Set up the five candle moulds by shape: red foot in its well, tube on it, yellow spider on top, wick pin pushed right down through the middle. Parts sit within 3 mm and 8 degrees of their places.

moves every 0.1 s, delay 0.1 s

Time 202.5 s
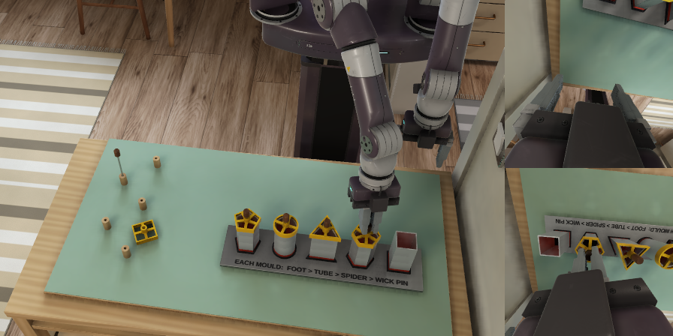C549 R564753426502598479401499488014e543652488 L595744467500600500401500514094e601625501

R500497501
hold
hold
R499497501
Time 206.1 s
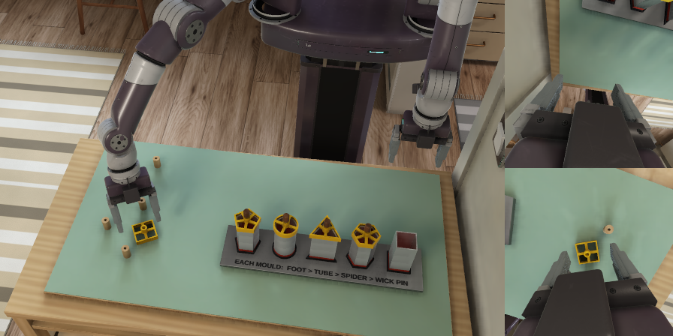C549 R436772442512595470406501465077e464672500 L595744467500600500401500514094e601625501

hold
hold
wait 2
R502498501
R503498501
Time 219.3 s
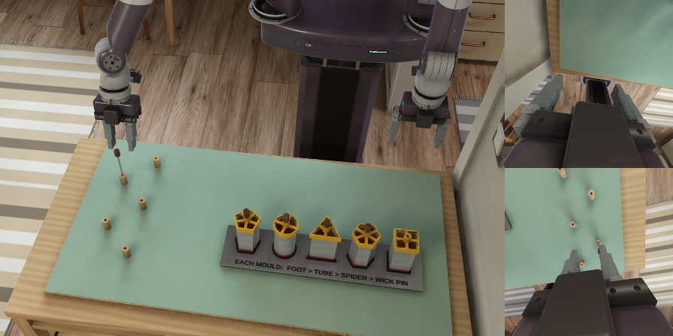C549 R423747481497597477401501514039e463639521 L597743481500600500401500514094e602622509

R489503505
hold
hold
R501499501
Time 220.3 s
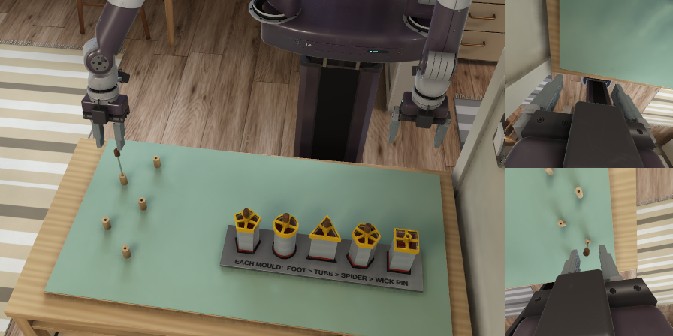C549 R417749483497597478401500514039e460642522 L597743481500600500401500514094e602622509

R502499501
hold
hold
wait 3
R505502502
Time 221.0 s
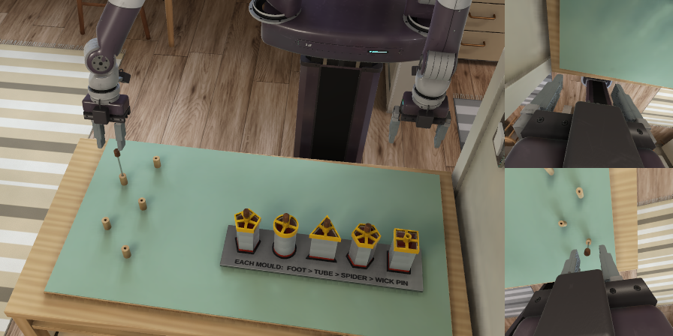C549 R418749483497597478401500514039e460642522 L597743481500600500401500514094e602622509

R507506504500501500500
R506513503
R503518502
R501516501
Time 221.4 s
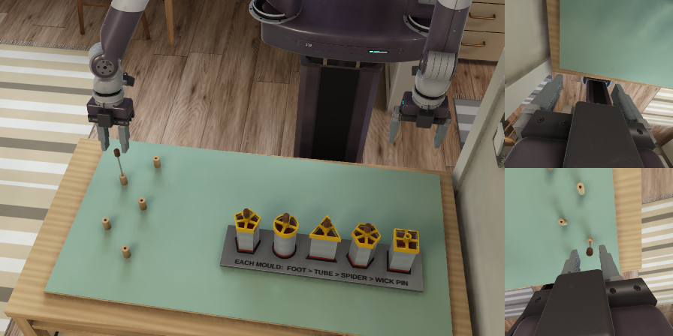C549 R419752484497597478401500515039e460643522 L597743481500600500401500514094e602622509

R501511501500500500461
R501505501
hold
R501499501
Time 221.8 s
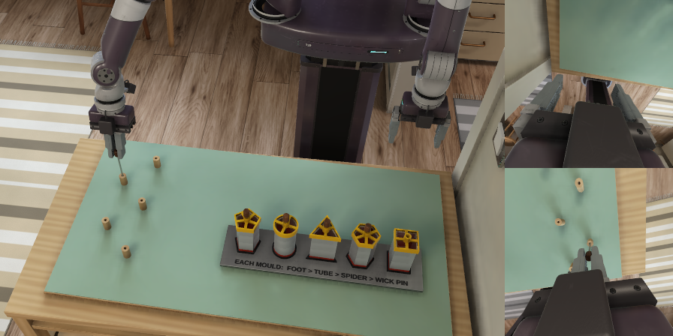C549 R419758484497597478401500514013e458648521 L597743481500600500401500514094e602622509

hold
hold
R501498501
R501493501
R502486501
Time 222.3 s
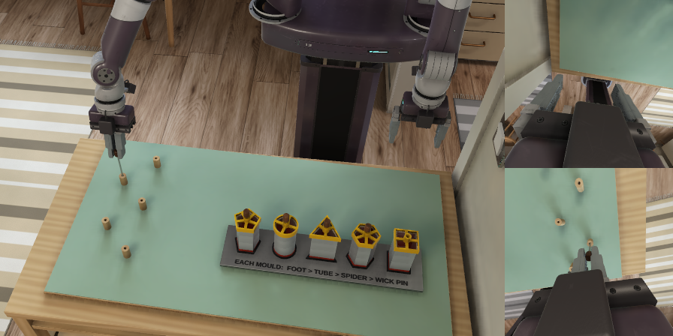C549 R419758484497597478401500515012e458648521 L597743481500600500401500514094e602622509

R502475501
R503467501
R513466497500499500500
R525471493500497500500
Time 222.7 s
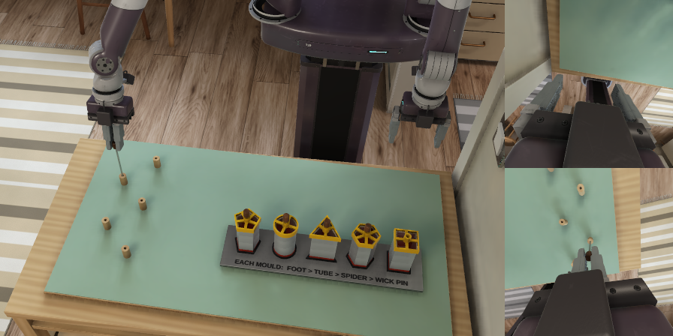C549 R420749484496597478401500515012e461641522 L597743481500600500401500514094e602622509

R538477488500496500500
R547481484500496499500
R552485483500495499500
R553487483500495499500
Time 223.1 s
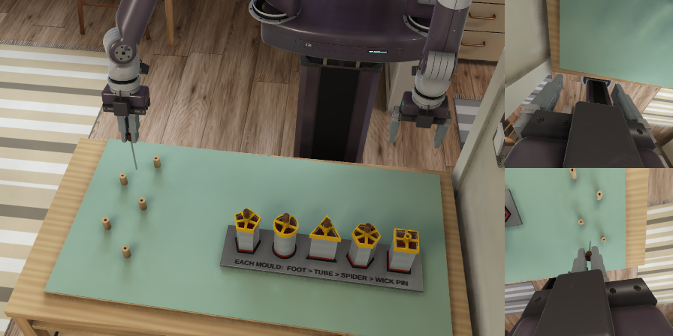C549 R434739479497597478401499510012e471630521 L597743481500600500401500514094e602622509

R553489483500495499500
R553490483500495499500
R553491483500495499500
R554492483500495499500
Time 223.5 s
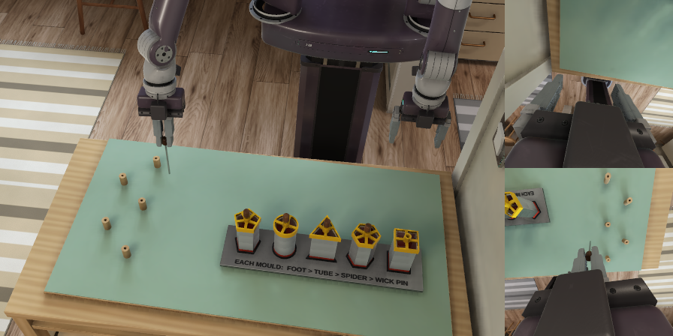C549 R455734471499598478400499503012e483624518 L597743481500600500401500514094e602622509

R554492483500495499500
R554492483500495499500
R553493483500495499500
R553493483500495499500
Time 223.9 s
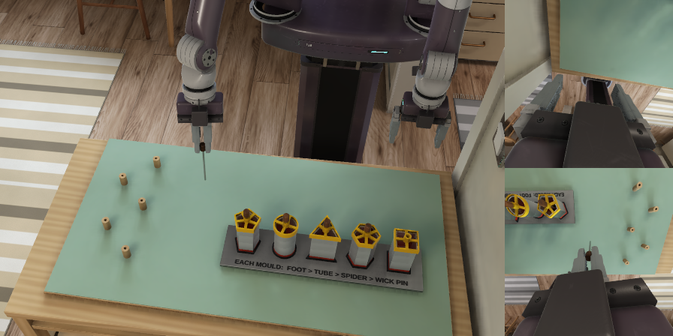C549 R477731464500598478400499496012e495620515 L597743481500600500401500514094e602622509

R554493482500494499500
R554494482500494499500
R553494483500495499500
R553494483499495499500
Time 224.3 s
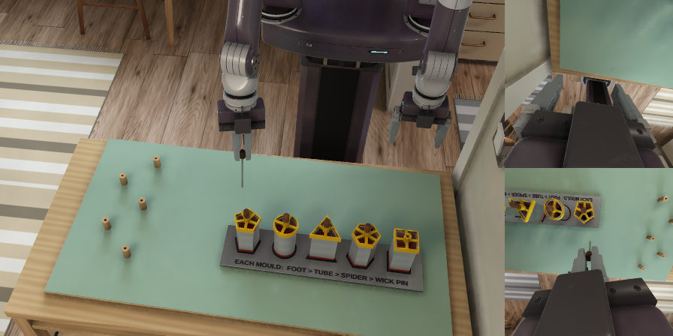C549 R499729456502598479401499489012e506618511 L597743481500600500401500514094e602622509

R554494483499495499500
R554494483500495499500
R553494482500495499500
R553495482500495499500
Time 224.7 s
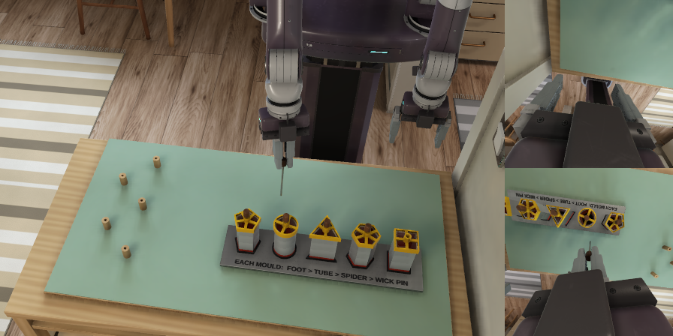C549 R521727449503598479402499482012e517619508 L597743481500600500401500514094e602622509

R554495482500495499500
R553495483500495499500
R553495483500495500500
R553495483499495500500
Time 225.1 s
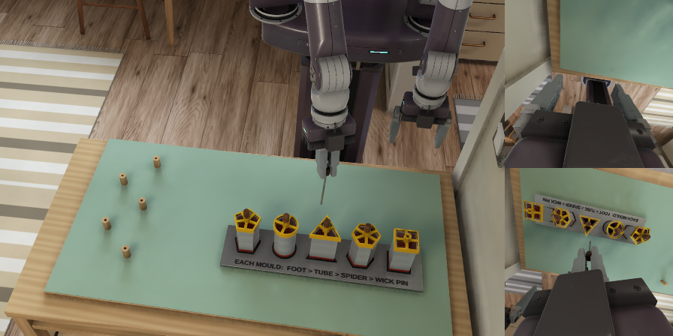C549 R543725441505598480403500475012e528623504 L597743481500600500401500514094e602622509

R553495483499495499500
R552496483500495499500
R550497484500495499500
R546497485499496499500
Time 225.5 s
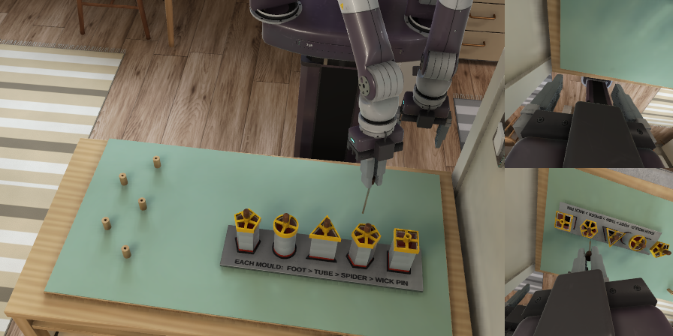C549 R562723434506598480405499469012e539630499 L597743481500600500401500514094e602622509

R539498487499496499500
R530500491
R520501494500498499500
R511502497
